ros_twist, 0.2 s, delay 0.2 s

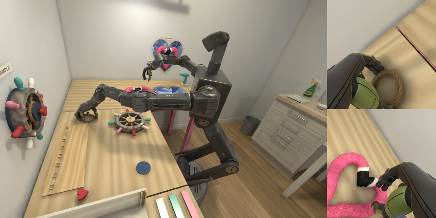R 472 -321 148, -1 0 -100, 87 -50 0, 28, tips 15 26 124, 23 69 125, 7 69 125, -10 41 66, -21 39 60. L 712 181 14, 2 1 -100, -87 -50 -2, 80, tips 15 5 124, 24 -90 125, 6 -90 125, -10 -40 66, -21 -39 59. Base. Camera 198 861 609, 6 -85 -52, -98 -16 15

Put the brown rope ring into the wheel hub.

right_twist: {linear: {x: 0.000, y: 0.000, z: 0.000}, angular: {x: 0.00, y: 0.00, z: 0.00}}
right_gripper: {position: 0.028}
right_thumb: {thumb_x: 0.000, thumb_y: 0.000, thumb_z: 0.000}
right_index: {index_x: 0.000, index_y: 0.000, index_z: 0.000}
right_middle: {middle_x: 0.000, middle_y: 0.000, middle_z: 0.000}
right_ring: {ring_x: 0.000, ring_y: 0.000, ring_z: 0.000}
right_little: {little_x: 0.000, little_y: 0.000, little_z: 0.000}
left_twist: {linear: {x: 0.000, y: -0.003, z: 0.025}, angular: {x: 0.00, y: 0.00, z: 0.00}}
left_gripper: {position: 0.062}
left_thumb: {thumb_x: 0.004, thumb_y: -0.019, thumb_z: 0.003}
left_index: {index_x: 0.000, index_y: 0.005, index_z: 0.000}
left_middle: {middle_x: 0.000, middle_y: 0.009, middle_z: 0.000}
left_ring: {ring_x: 0.000, ring_y: 0.000, ring_z: -0.005}
left_little: {little_x: 0.002, little_y: 0.000, little_z: -0.005}
cmd_vel: {linear: {x: 0.000, y: 0.000}, angular: {z: 0.00}}
